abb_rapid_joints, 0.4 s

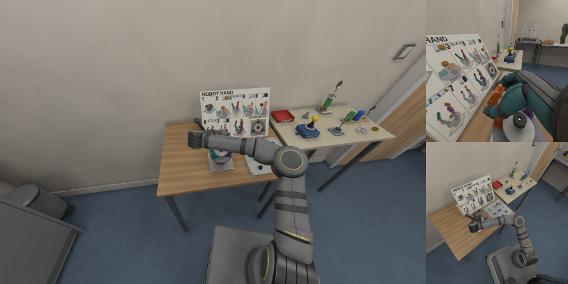R joints 11 65 84 94 -121 105 165, 552 223 149, 70 16 -70, 28 -96 6, 38, tips 13 14 104, 18 64 105, 4 64 106. Torso joints 470. Base. Head 9 46. Camera 20 172 635, 69 11 -72, 15 -99 0
MoveAbsJ [10.7,65.4,84.1,93.9,-120.6,104.8,164.8], vmax, fine, tool0;
g_MoveTo 37.6;
Set_thumb [12.6,13.9,104.3];
Set_index [17.7,64.1,105.4];
Set_middle [3.5,64.2,105.7];
Set_torso [469.5];
Set_base [0.0,0.0,0.0];
Set_head [8.9,45.7];

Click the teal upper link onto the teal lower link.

MoveAbsJ [18.4,58.4,91.1,98.0,-113.5,105.6,160.8], vmax, fine, tool0;
g_MoveTo 37.4;
Set_thumb [13.2,13.6,104.2];
Set_index [17.7,63.9,106.0];
Set_middle [3.6,64.7,105.9];
Set_base [0.0,0.1,0.0];
